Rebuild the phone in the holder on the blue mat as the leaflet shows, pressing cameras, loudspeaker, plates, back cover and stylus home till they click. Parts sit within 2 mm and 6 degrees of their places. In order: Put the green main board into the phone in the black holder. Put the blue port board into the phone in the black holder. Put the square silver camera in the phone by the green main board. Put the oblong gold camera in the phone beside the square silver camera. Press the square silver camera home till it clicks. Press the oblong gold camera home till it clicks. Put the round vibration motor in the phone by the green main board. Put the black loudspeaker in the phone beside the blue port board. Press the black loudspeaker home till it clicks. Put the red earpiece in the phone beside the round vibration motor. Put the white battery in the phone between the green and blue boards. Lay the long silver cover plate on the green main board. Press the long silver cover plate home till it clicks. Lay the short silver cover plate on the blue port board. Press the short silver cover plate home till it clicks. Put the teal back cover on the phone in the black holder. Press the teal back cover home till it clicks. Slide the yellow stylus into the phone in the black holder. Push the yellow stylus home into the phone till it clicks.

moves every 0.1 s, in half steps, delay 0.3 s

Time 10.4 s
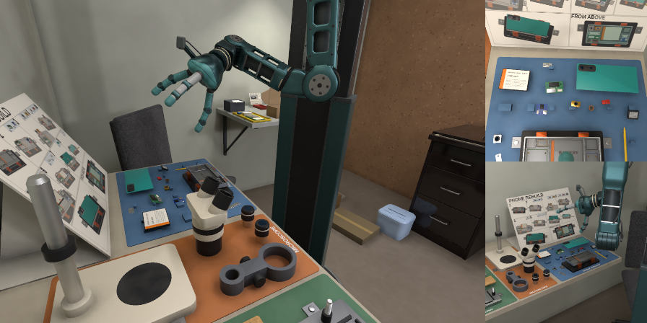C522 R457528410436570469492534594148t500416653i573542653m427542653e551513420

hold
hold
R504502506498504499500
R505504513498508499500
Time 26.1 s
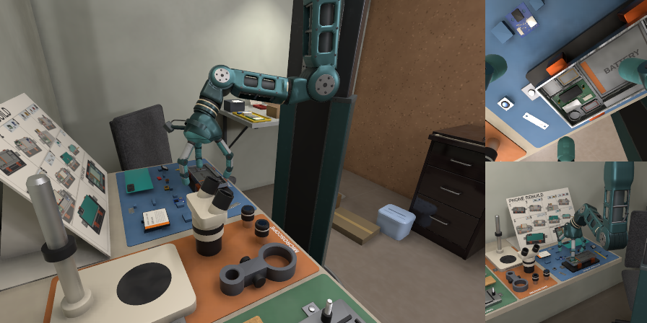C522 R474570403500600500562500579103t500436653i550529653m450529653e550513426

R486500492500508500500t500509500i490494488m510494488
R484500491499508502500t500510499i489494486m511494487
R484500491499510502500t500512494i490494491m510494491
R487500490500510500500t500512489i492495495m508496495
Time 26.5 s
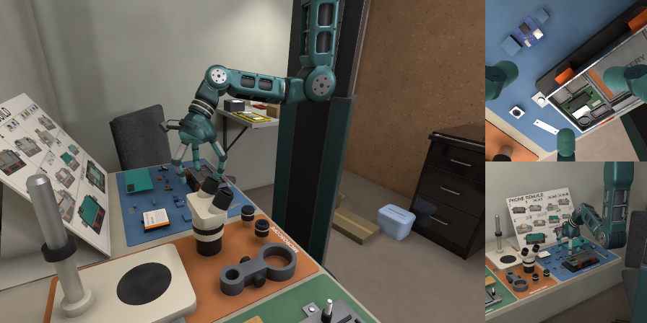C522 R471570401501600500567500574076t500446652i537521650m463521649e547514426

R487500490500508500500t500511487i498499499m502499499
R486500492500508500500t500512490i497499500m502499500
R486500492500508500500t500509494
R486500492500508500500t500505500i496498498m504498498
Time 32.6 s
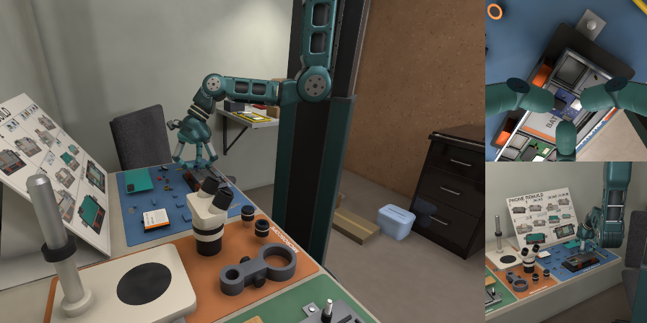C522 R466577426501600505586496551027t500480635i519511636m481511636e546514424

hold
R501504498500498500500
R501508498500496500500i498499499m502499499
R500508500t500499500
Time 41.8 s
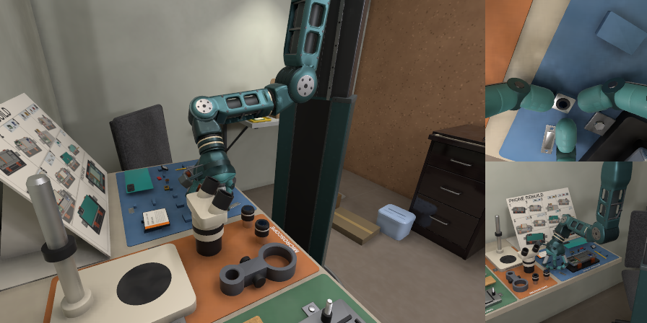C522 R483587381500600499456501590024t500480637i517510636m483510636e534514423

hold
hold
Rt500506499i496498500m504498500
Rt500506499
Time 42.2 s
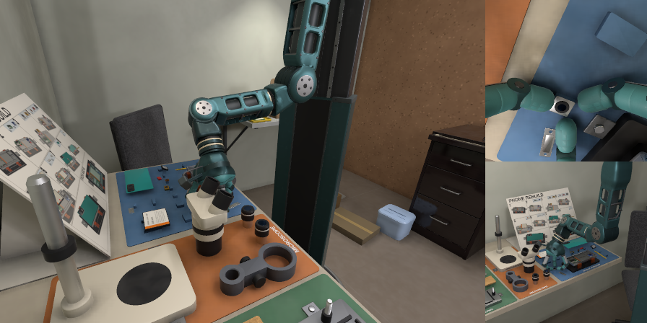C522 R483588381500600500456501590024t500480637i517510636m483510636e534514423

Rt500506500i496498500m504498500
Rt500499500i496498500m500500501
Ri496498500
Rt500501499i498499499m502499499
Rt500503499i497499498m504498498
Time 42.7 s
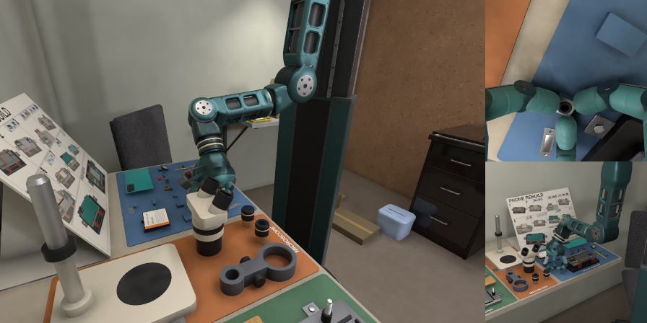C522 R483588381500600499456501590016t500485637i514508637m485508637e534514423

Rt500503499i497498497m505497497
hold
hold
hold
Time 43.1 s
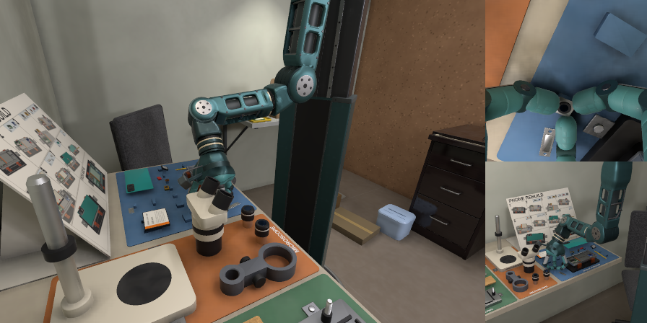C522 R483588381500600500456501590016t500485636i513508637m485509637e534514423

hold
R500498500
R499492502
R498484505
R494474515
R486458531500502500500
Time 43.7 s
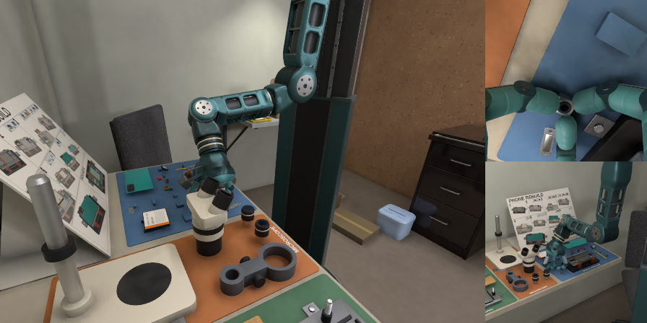C522 R483588381500600500456501590016t500485636i513508636m485508637e534514423

R477444553500504500500
R474450565500506500500
R474476563
R478498549503502499500
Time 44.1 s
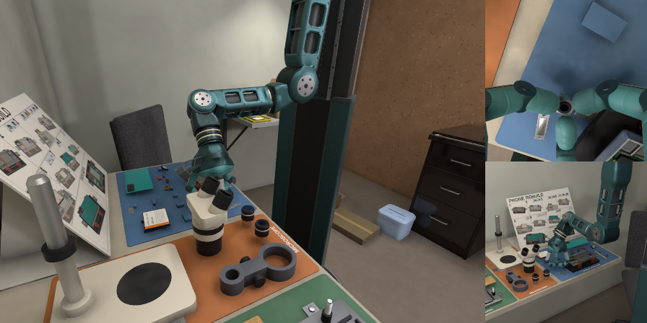C522 R482582385500600499457501590016t500485636i513508636m485508637e535514423

R484508532502502501500
R493510516502502501500
hold
hold
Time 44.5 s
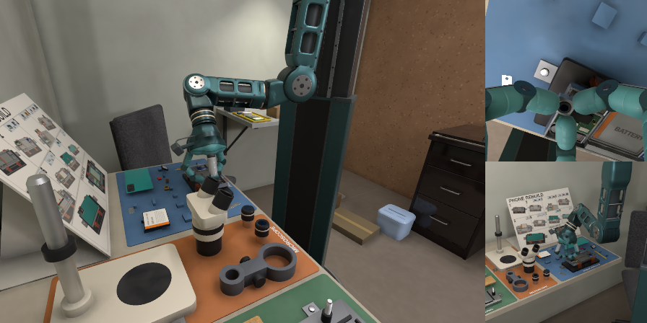C522 R476576397500600499460501592016t500485636i513508636m485508637e534514424

hold
R498504499502496501500i498499498m503499498
R498508499502494501500i498499499
R499508497i499499499m503499499
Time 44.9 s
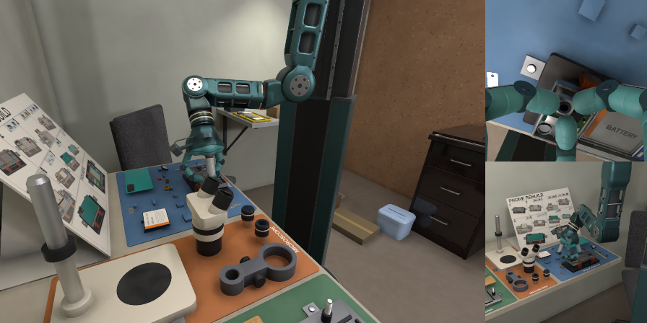C522 R475577399500600500461500592016t500485636i513508636m485508637e534514424

R500506500500498500500t500501499m502499499
Rm502500499
R502502501m502500499
Rm502500499
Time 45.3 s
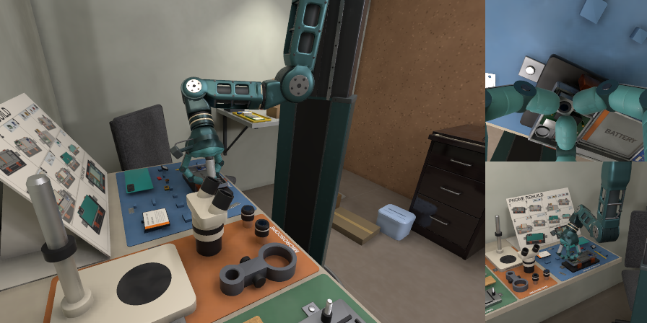C522 R475578399500600501458499591015t500485636i514508636m486508637e533514424

Ri499500499m502500499
Rm501500499
Rm501500499
hold
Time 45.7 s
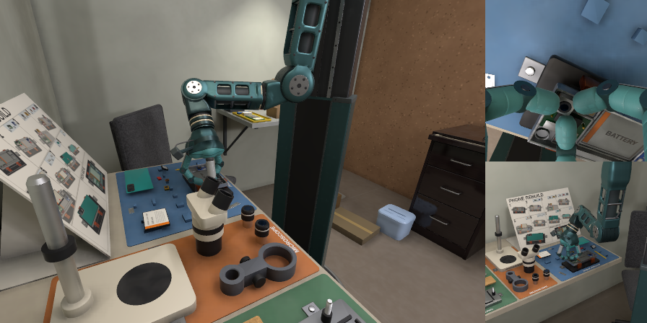C522 R475579399500600501458499591015t500485636i514508636m486508637e533514424

Rt500501500m501500500
Rt500499500i501500500m499500500
Rt500498500i501501500m499501500
Rt500497500i502501500m498501500
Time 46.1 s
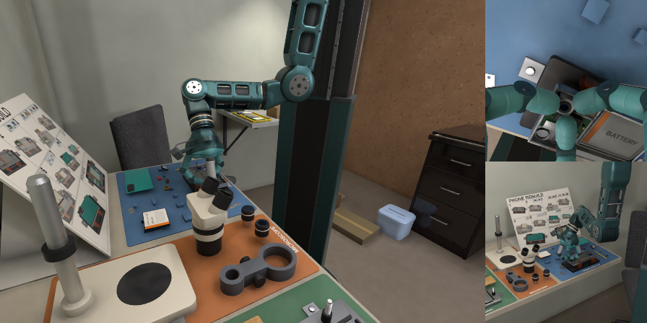C522 R475579399500600501458499591016t500485636i514508636m486508636e533514424

Rt500497500i503502500m497502500
Rt500497500m498501500
hold
hold
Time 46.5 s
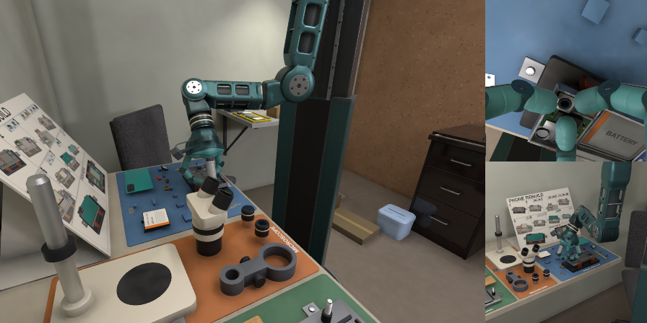C522 R475579399500600501458499591019t500482636i515509636m484509636e533514424

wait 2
R500496500
R500490500
R500482500
R500478500
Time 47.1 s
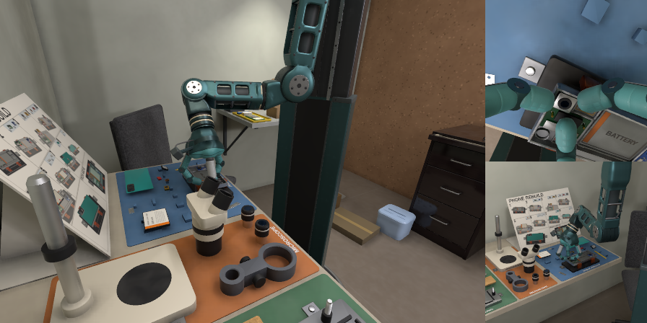C522 R475579399500600501458499591023t500480636i517510636m483510636e533514424

R500484500
hold
hold
hold
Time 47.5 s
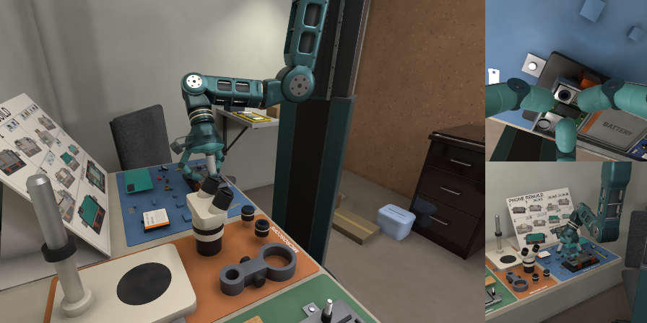C522 R475575399499600501458499591023t500480636i517510636m483510636e533514424

R493496501498508499500t500495500i505503500m495503500
R486492502497516497500t500489501i510506500m490506500
R477492503497524497500t500486505i514508506m486508506
R471494502498532495500t500485510i516509513m484509513
R468496503496536494500t500484514i513508513m487508513
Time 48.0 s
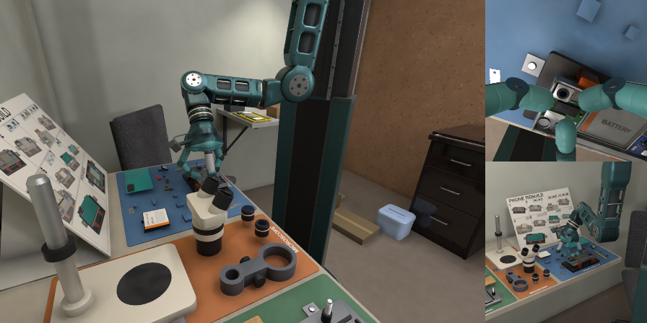C522 R474574400500600500461500592028t500477636i519511636m481511636e533514424

R467498505495534496500t500485511i513508510m487508510
R467500505495534496500
R468500503495536496500
R468500503495536496500i502501501
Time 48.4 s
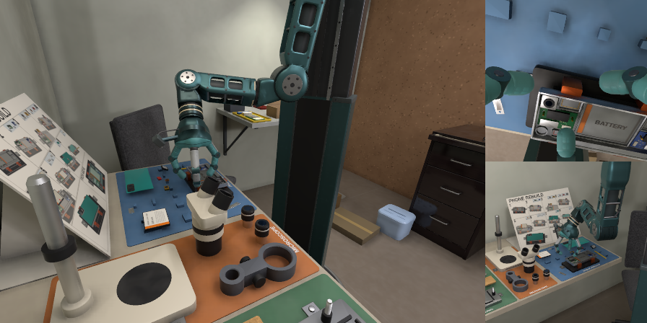C522 R467573400504600496486504599073t500455651i539522650m461522650e529513424

R469500506496536494500t500498499
R467500505498534495500t500499500
R468504503497534497500
R470508504495536496500
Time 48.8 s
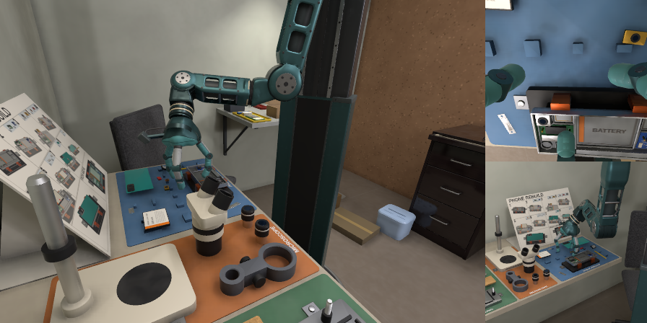C522 R461573401506600492510507599083t500451652i543525652m457525652e526513424

R469512506495536496500
R470516504497534497500
R470518504497534497500
R474516504497530497500
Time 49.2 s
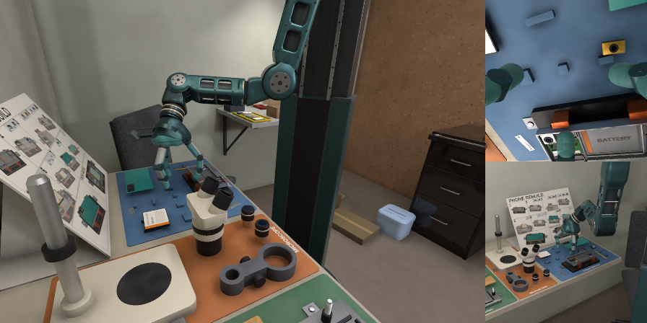C522 R455574402508599487536509593084t500450652i544525652m457525652e523512425

R479512504497522497500
R488510501499516497500
R493506501500510500500
hold
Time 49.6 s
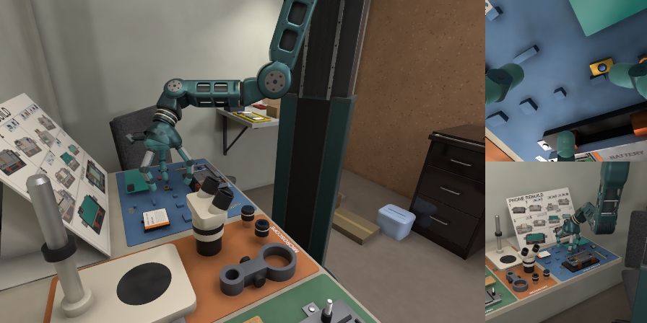C522 R449578402508598483556509582084t500450652i544525652m457525652e520512425

hold
R500500500500500500500
hold
R498502499
R499508497
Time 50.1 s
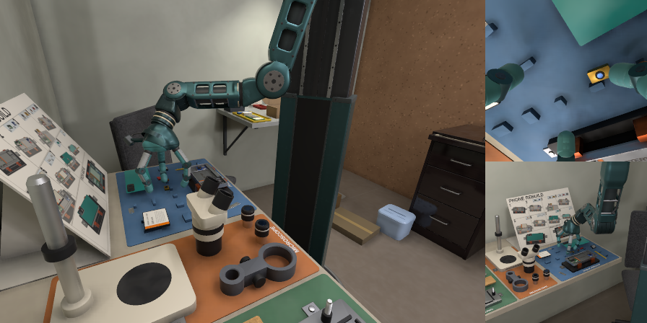C522 R447579403507598483561509578084t500450652i544525652m457525652e519512425

R501514498498500499500
R500514500
R500510500
R503506493
R506502487
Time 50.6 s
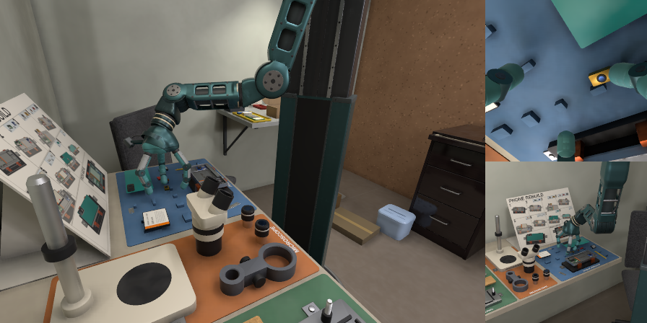C522 R447581402508598482562510578084t500450652i544525652m457525652e518512425

R507502484
R507502484
R507502484500500500500
R507502484i498499500
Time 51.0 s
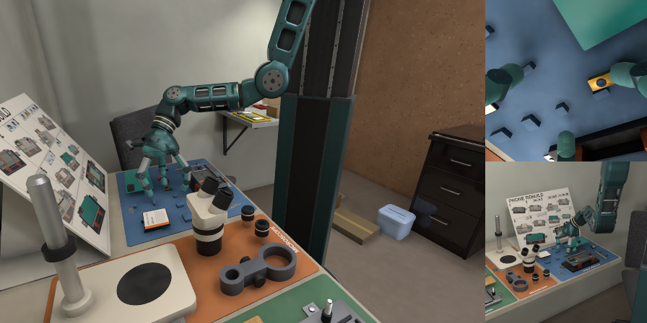C522 R447582401507598482562510578085t500450652i545526652m457525652e518512425

R507502484
R509500484
R507500484i498499500
R505500485i498499500
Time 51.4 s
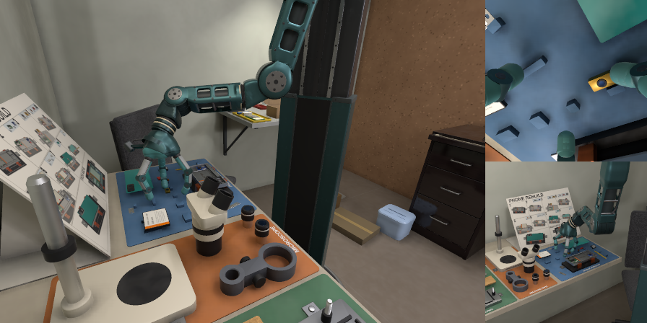C522 R449582398507598482562510578085t500450652i545526652m457525652e520512424

R505500485
R506500487
R504500491
hold
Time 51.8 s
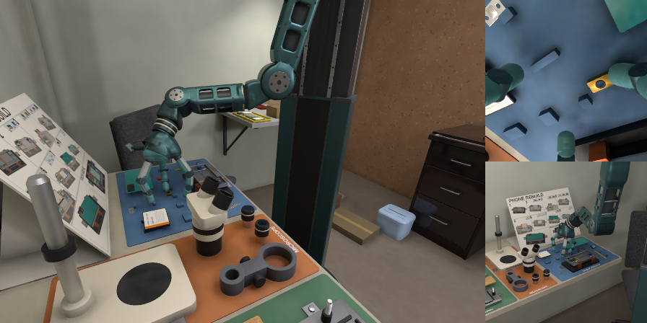C522 R450582394507598482562510578084t500450652i543525652m457525652e521512423

R498494504i501500500
R497486507
R497472507
R500464504
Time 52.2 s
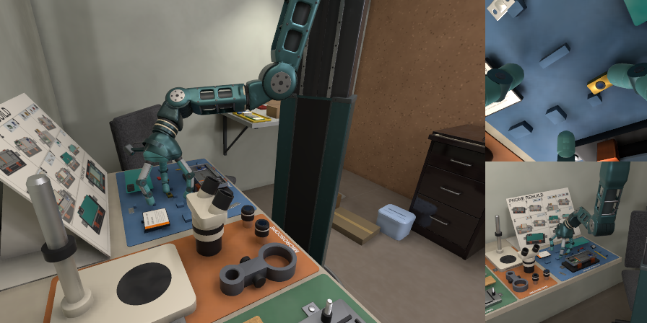C522 R451582393507598482562510578083t500450652i543525652m457525652e522512423

R501474503
hold
hold
hold
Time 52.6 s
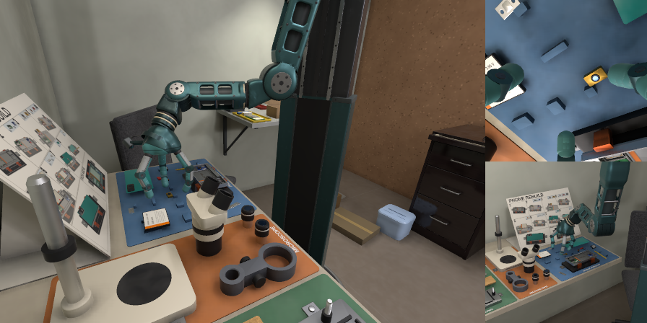C522 R450577394507598482562510578084t500450652i543525652m457525652e522512423

R497500501502494501500t500506500i495497500m505497500
R497500503503486503500t500511494i490494493m510494493
R498500505503480503500t500512491i490494491m510494491
R497500507503478503500t500511487i490494487m510494487
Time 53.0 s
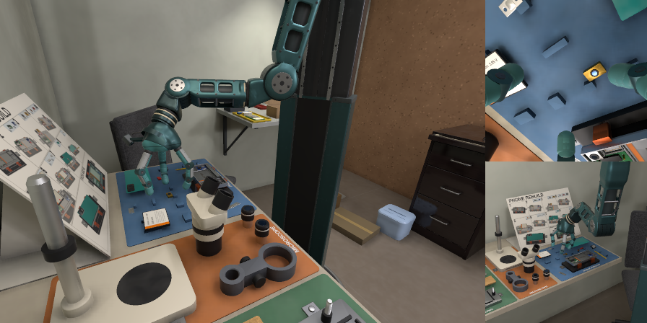C522 R450576394507598483560509579082t500451652i543525652m457525652e522512423

R497500507505478504500t500511489i490494489m510494489
R498500505505478504500t500509493i491495493m510494493
R499502506505478504500t500506497i491495497m509495497
R498506505505478504500i495497499
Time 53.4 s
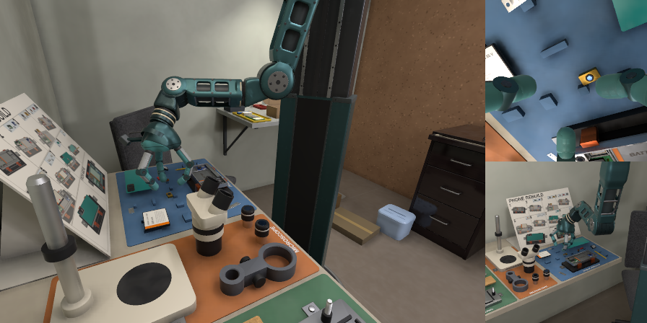C522 R450576396507599486547509588050t500467640i529517640m471517640e520512423

R498508505505478504500t500502500i495497500m505497500
R498510505503478503500t500505500i496497500m504498500
R500514504503478503500t500507500
R500516504505478504500
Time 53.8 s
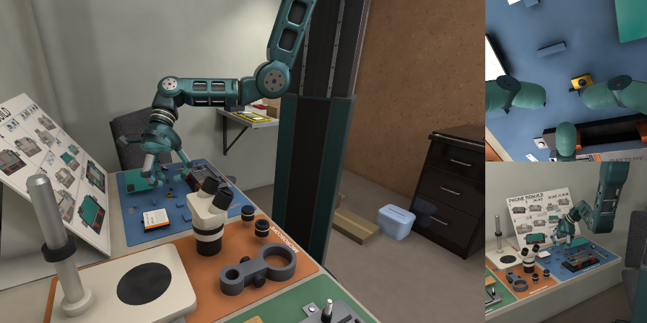C522 R449577397506599490534507594034t500472637i521512636m479512637e518511423

R498516504505478504500t500499499m501499499
R498516504505480504500t500502498i494497497m506497497
R498518504505478504500t500502500i499500500m501500500
R498518504505478504500t500504499i496498498m504498498
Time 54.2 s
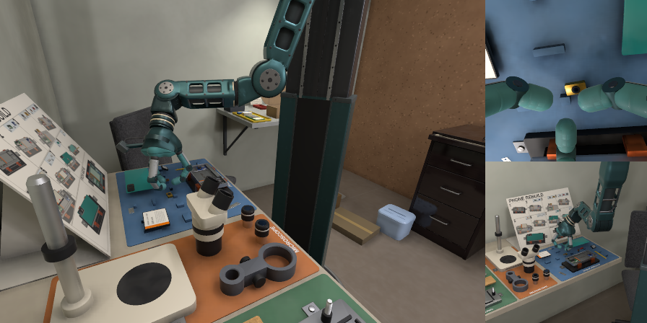C522 R449580398504600494518505598025t500479637i517510637m482510637e515511423

R498518504505478504500t500501501i502501501m498501501
R500516504504480502500i502501501m498501501
R500512504504484502500
R499508502501490503500
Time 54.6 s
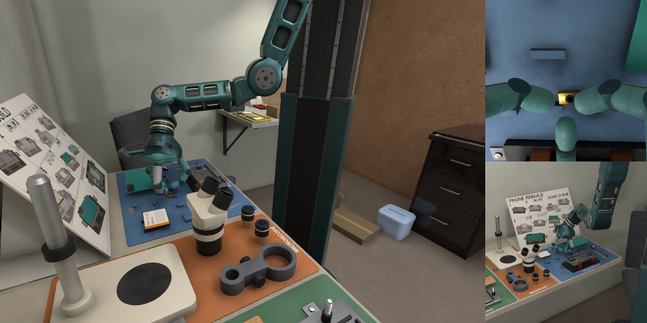C522 R449583399501600498502502600019t500481636i514508635m486508635e512510423

hold
hold
hold
R497504501503504499500
